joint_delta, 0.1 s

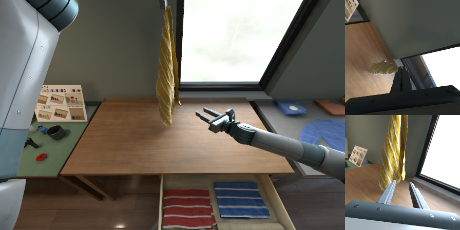R joints 45 56 -71 120 -4 -32 69, 667 -166 1068, 81 51 -30, 53 -85 1, 48. L joints 118 5 -81 49 77 -90 -66, 830 36 1520, 61 0 -79, 75 -33 58, 2. Torso joints 851. Base. Head 0 45. Camera 138 -2 1578, 70 0 -71, 0 -100 0

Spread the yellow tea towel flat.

R500500500500500499500500 L500500500500500500499503 B500500500 E500499
